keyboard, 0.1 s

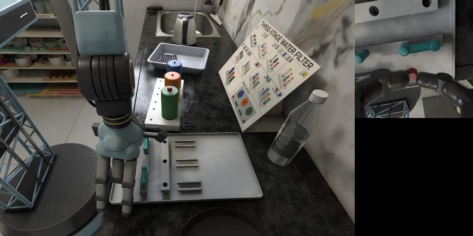R -113 461 283, 1 100 -4, -15 -4 -99, 8, tips 0 -18 158, 30 110 169, 0 13 160, -30 110 169. Base. Camera 516, 2 69 72, 100 -3 0

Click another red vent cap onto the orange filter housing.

> r12 w18 q4 x8
